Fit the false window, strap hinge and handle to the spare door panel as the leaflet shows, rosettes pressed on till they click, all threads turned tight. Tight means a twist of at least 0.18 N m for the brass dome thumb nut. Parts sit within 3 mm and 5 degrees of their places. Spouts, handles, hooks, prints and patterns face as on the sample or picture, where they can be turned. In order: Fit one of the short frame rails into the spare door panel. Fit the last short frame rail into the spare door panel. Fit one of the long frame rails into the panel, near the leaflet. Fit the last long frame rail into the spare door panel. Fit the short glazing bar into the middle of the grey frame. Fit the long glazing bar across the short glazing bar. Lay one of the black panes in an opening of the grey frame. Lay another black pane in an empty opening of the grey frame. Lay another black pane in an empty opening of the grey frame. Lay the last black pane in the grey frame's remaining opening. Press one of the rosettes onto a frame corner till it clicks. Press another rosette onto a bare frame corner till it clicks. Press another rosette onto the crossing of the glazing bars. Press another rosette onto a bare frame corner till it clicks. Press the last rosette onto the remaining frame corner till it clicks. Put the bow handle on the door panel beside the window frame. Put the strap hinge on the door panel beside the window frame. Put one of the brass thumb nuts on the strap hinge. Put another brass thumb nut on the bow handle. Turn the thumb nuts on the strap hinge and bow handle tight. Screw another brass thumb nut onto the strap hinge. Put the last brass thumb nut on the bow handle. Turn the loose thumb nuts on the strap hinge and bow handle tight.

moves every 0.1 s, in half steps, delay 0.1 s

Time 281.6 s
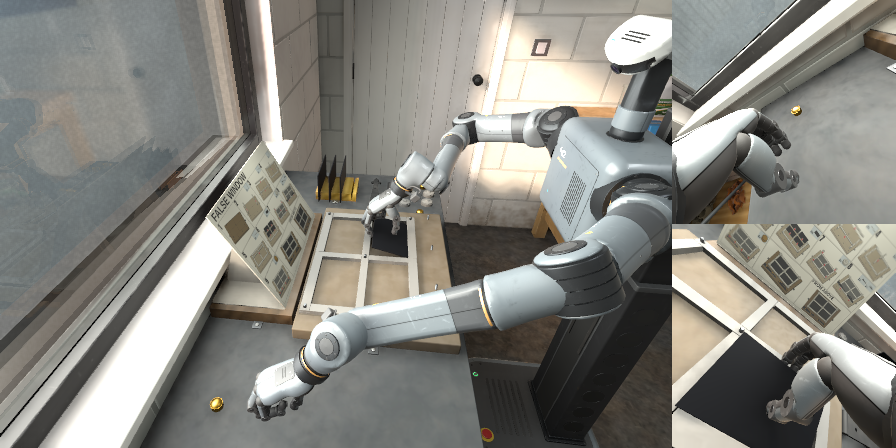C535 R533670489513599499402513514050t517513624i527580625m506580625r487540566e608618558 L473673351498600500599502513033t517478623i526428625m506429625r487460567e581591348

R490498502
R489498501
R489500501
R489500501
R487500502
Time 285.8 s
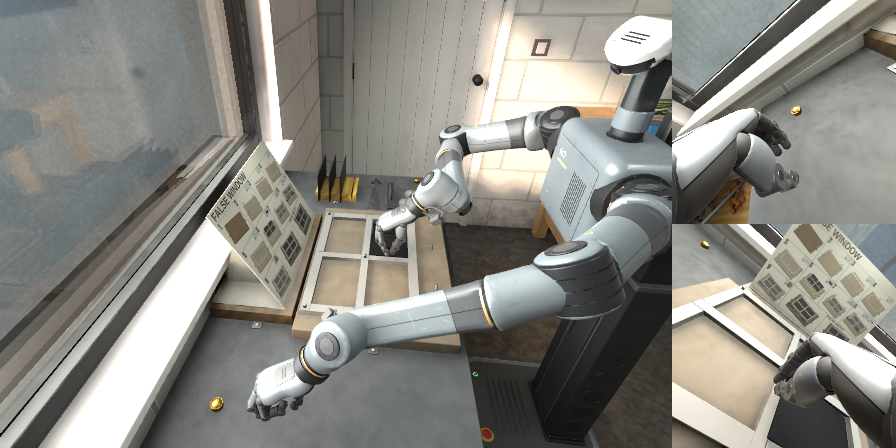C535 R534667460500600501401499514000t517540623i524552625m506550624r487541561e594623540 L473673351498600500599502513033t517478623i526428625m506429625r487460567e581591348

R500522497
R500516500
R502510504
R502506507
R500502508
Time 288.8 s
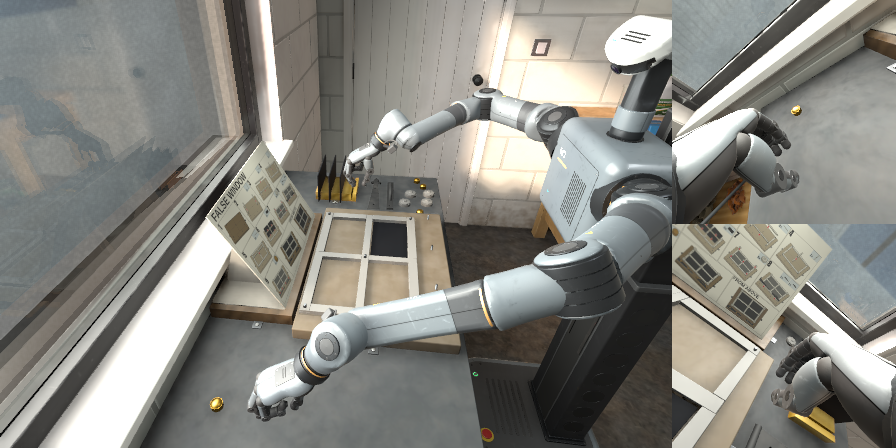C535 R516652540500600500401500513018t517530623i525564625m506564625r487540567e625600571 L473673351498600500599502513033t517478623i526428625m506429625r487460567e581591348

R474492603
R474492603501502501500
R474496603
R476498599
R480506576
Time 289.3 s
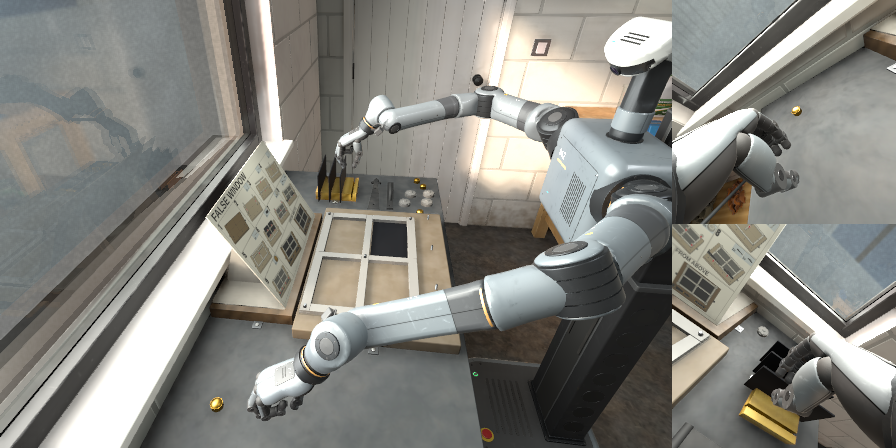C535 R509650569500600500401500514018t517530623i525564625m506564625r487540567e622601570 L473673351498600500599502513033t517478623i526428625m506429625r487460567e581591348

R487510553
R493506526
R499500507
hold
hold
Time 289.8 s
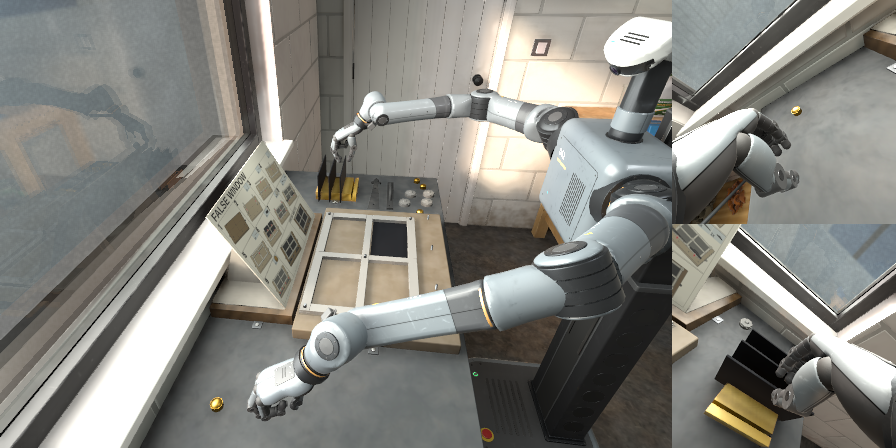C535 R506651578500600501401500514018t517530623i525564625m506564625r487540567e620602569 L473673351498600500599502513033t517478623i526428625m506429625r487460567e581591348

hold
hold
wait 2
R500510500
R499522499
R499534499
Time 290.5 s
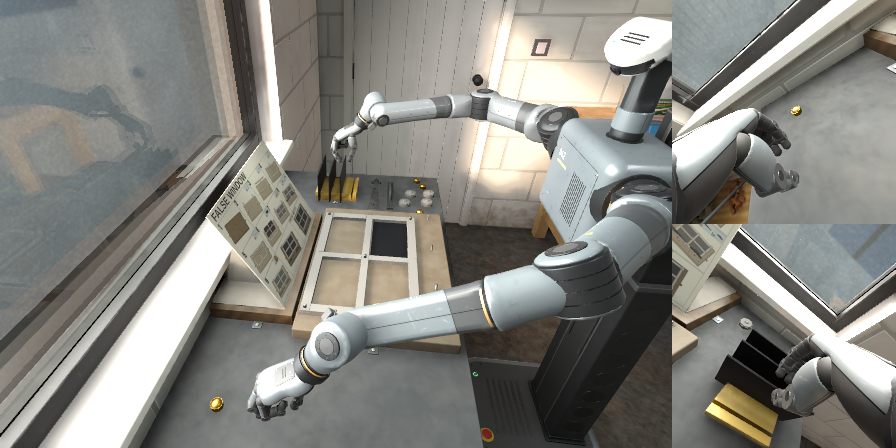C535 R506653578500600501401500514018t517530623i525564625m506564625r487540567e620603569 L473673351498600500599502513033t517478623i526428625m506429625r487460567e581591348

R500538500e499506499
R500530500
R500516500
R500508500
R500502500
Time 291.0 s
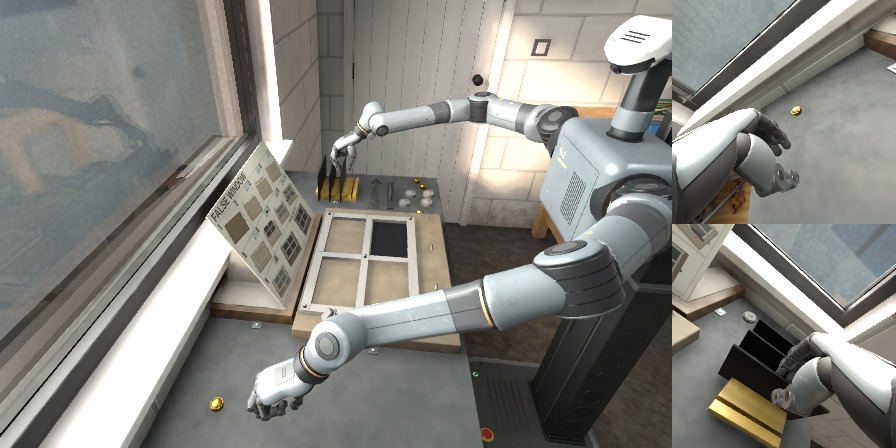C535 R506660578500600501401500514018t517530623i525564625m506564625r487540567e619604568 L473673351498600500599502513033t517478623i526428625m506429625r487460567e581591348

hold
hold
Rt500502500i500497500m500497500
Rt500504500i500495500m500495500
Rt500504500m500495500
Rt500504500i500495500m500495500
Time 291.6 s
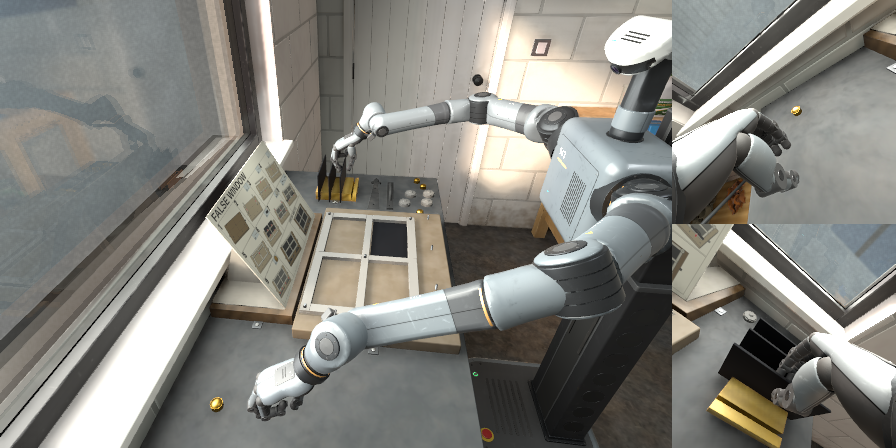C535 R506660578500600501401500514012t517532623i525561625m506561625r487540567e619604568 L473673351498600500599502513033t517478623i526428625m506429625r487460567e581591348

Rt500504500i500495500m500495500
Ri500495500m500494500
Rt500504500i499494500m500494500
Rt500504501
Rt501506498i500497498m500497498r500500499
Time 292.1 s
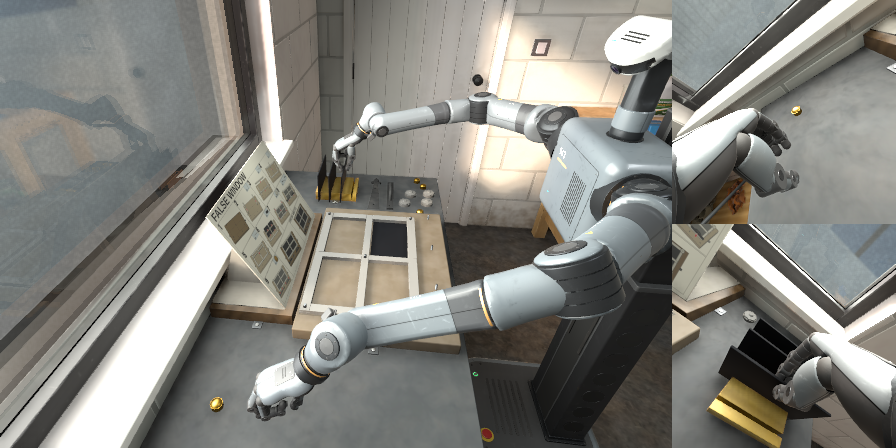C535 R506660578500600501401500514002t517536624i524554625m506554626r487540567e619604568 L473673351498600500599502513033t517478623i526428625m506429625r487460567e581591348

Rt502513495i500494497m500494496r500500497
Rt502519491i499492495m500491494
Rt502518493i499491496r500500497
Rt502518493i499490496m500490495r500500497
Rr500500497
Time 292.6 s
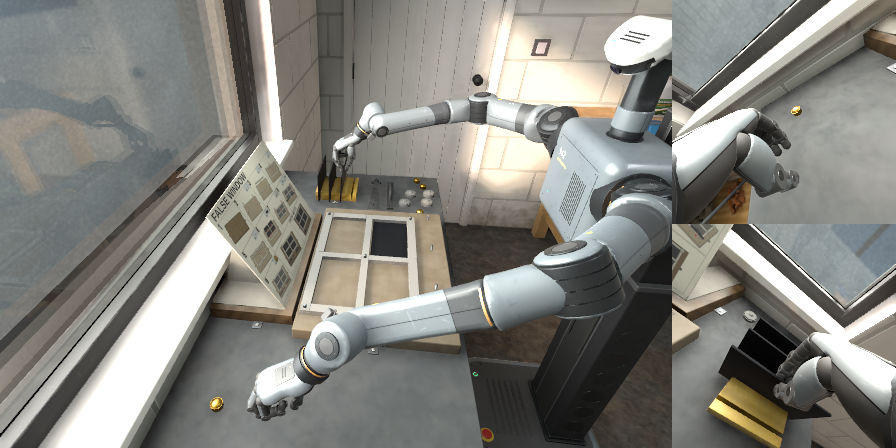C535 R506660578500600501401500514000t517538623i524553624m506554624r487540563e619604568 L473673351498600500599502513033t517478623i526428625m506429625r487460567e581591348

Rr500500497
R500494500
R500474500r500501497
R500452500
R503442500
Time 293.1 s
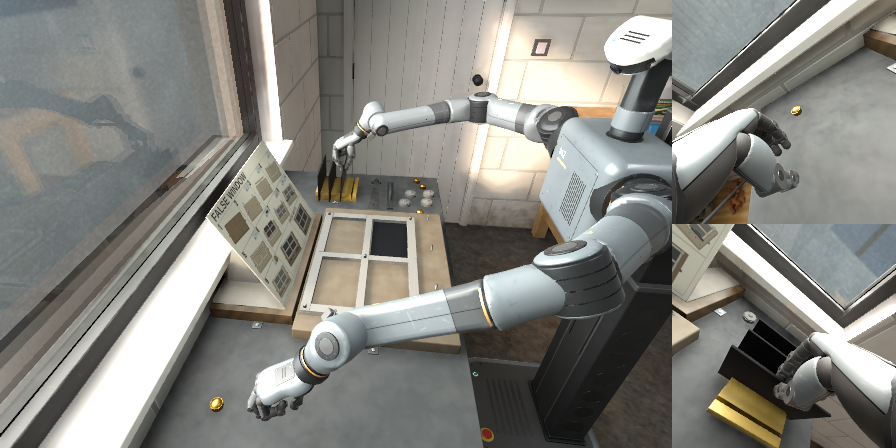C535 R506657578500600501401500514000t517538623i524553624m506553624r487541559e620603569 L473673351498600500599502513033t517478623i526428625m506429625r487460567e581591348

R503442494r500501498
R508456467499500499500
R516472437500500497500
R522484412500500497500
R524486398498500496500
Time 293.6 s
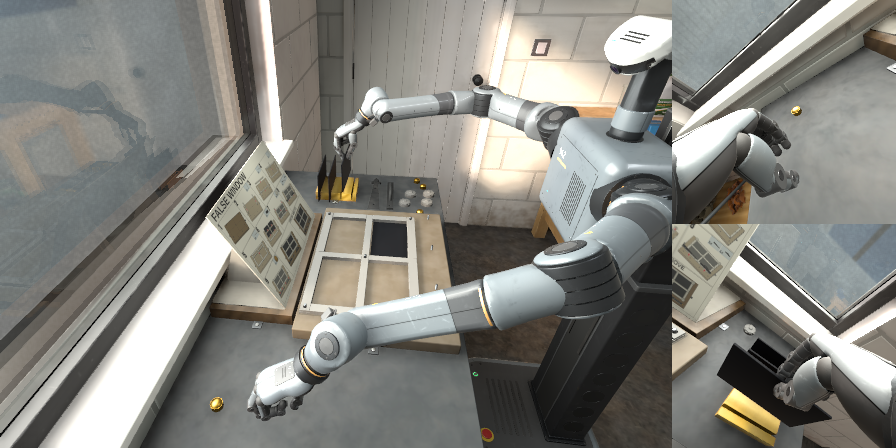C535 R508646569501600501401501514000t517538623i524553624m506553624r487542557e623599570 L473673351498600500599502513033t517478623i526428625m506429625r487460567e581591348

R525490394e506490503
R526492397500500497500e499494501
R527496395498498496500e494496497
R527496395498498496500
R525496394498500496500
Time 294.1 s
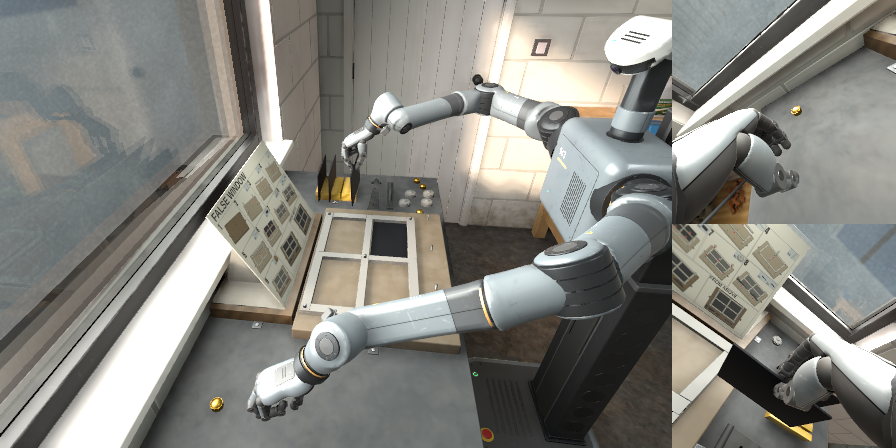C535 R515644540503600500401503514000t517538623i524553624m506553624r487542556e622597570 L473673351498600500599502513033t517478623i526428625m506429625r487460567e581591348

R525498394
R525498394500500497500
R526498397500500494500
R525500394
R525500394500498497500e456512471
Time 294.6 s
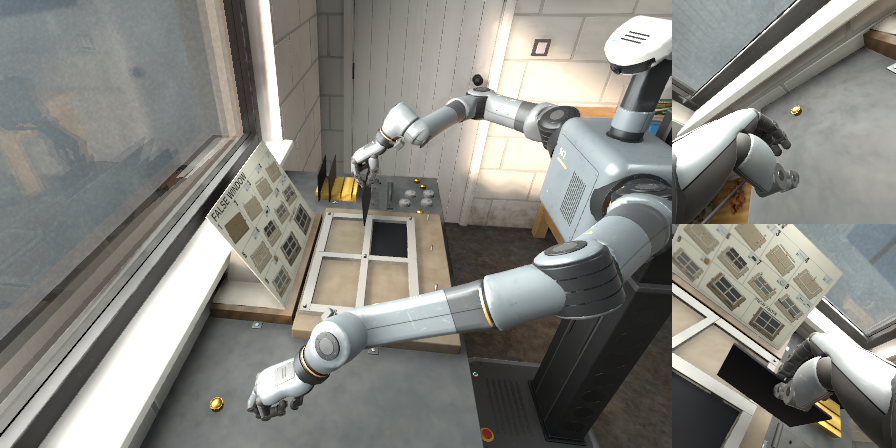C535 R522643510506600500401506515000t517538623i524553624m506553624r487542556e612601565 L473673351498600500599502513033t517478623i526428625m506429625r487460567e581591348

R526500397500498497500e451510464
R527502395498500496500e447512458
R527502395498500496500e447508455
R527502395
R524502395500500497500
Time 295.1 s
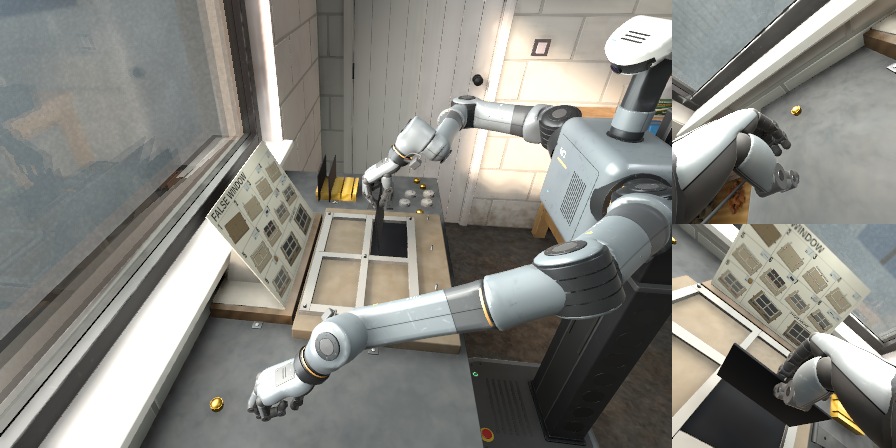C535 R529644481509600499401509514000t517538623i524553624m506553624r487542556e598604553 L473673351498600500599502513033t517478623i526428625m506429625r487460567e581591348

R524504395
R526506397498500496500
R526506397
R527508395500498497500e459500420
R524510401
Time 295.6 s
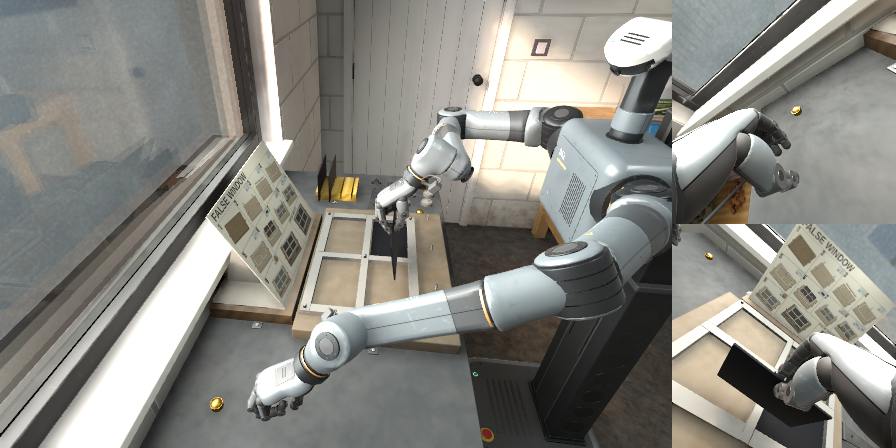C535 R536646452512599499402512514000t517538623i524553624m506553624r487542556e585607532 L473673351498600500599502513033t517478623i526428625m506429625r487460567e581591348

R520514424499500499500
R514516448
R506508476
R503502494
hold
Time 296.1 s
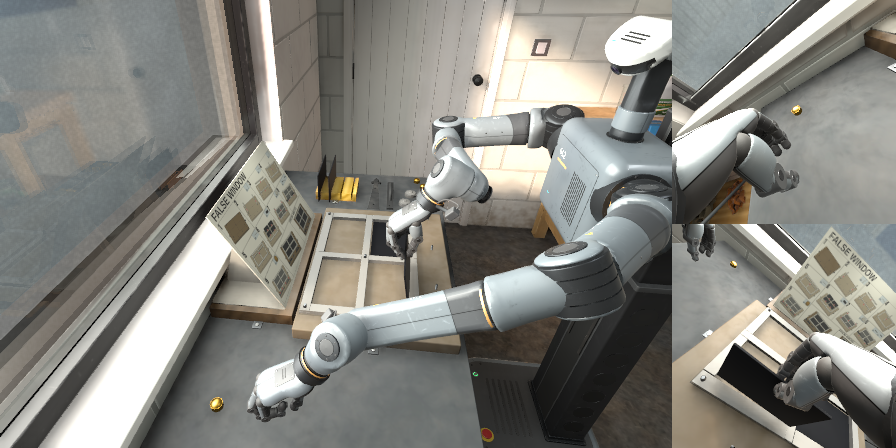C535 R540649436513599499402513514000t517538623i524553624m506553624r487542556e581608522 L473673351498600500599502513033t517478623i526428625m506429625r487460567e581591348

hold
hold
hold
hold
R500502500500496503500
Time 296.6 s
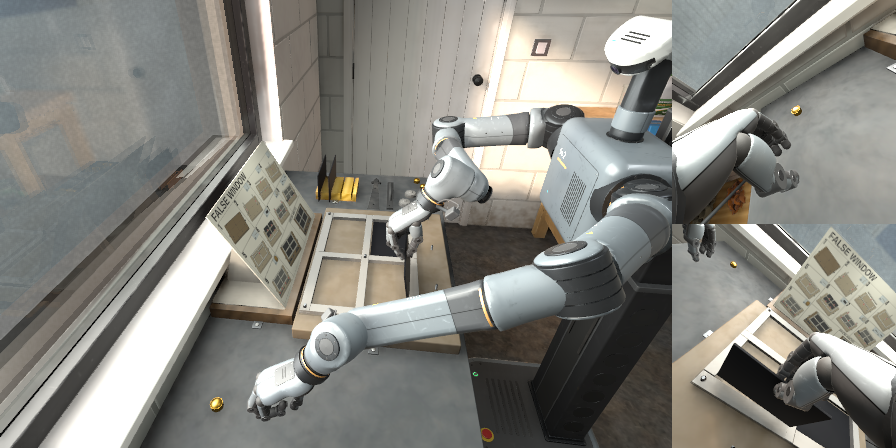C535 R540649436513599498402513514000t517538623i524553624m506553624r487542556e581608522 L473673351498600500599502513033t517478623i526428625m506429625r487460567e581591348

R500504500499492504500
R500506500500494503500
R500508500
R500512500
R500514500
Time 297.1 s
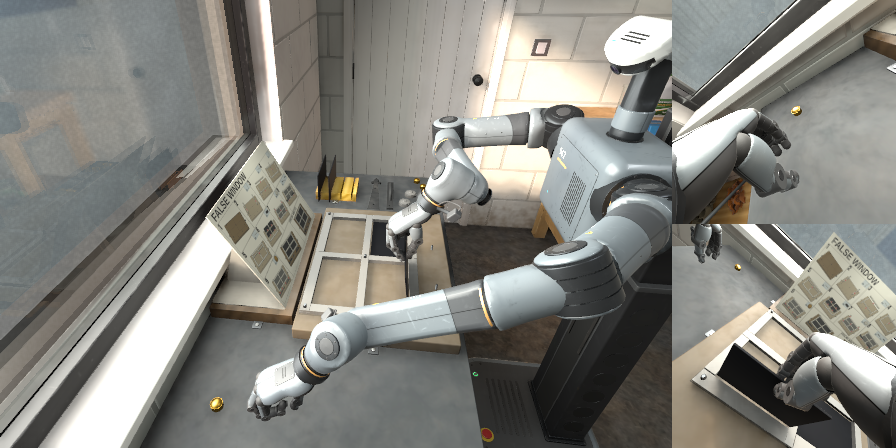C535 R540651436511599499401511510000t517538623i524553624m506553624r487542556e582609523 L473673351498600500599502513033t517478623i526428625m506429625r487460567e581591348

R500512500
R500512500
R496508502499502499500
R487504502500506497500
R485502502501506496500
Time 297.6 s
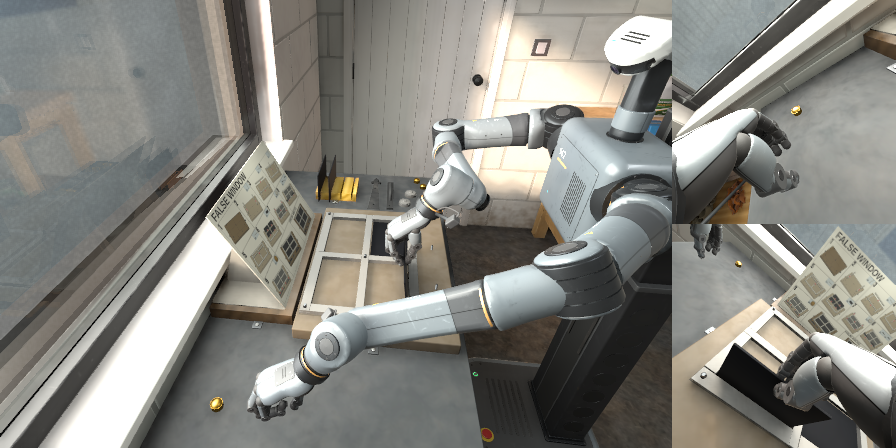C535 R539654436512599498401512511000t517538623i524553624m506553624r487542556e582610522 L473673351498600500599502513033t517478623i526428625m506429625r487460567e581591348

R486502501501506496500
R492502500
hold
hold
hold
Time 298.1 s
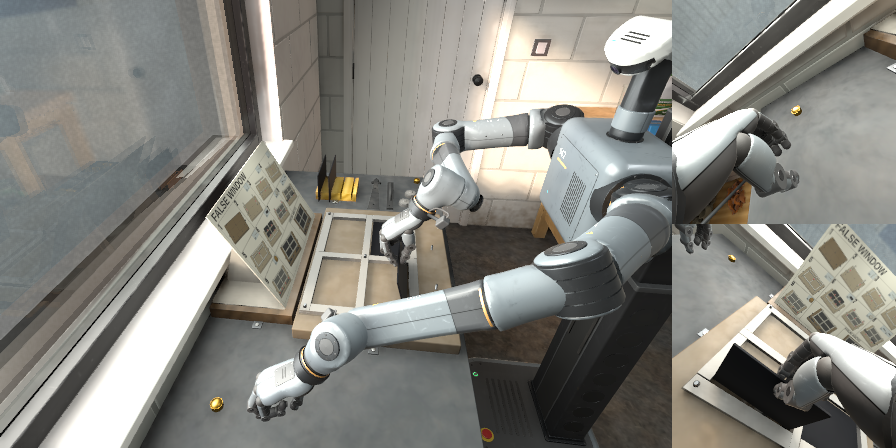C535 R536654436514599499402514514000t517538623i524553624m506553624r487542556e582610521 L473673351498600500599502513033t517478623i526428625m506429625r487460567e581591348

hold
R499502501
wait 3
Rt502509497i500495498m500496498
R501502501t499500500i500499500m500499500
Rt500499500i500501500m500501500
Rt500498500i500502500m500502500
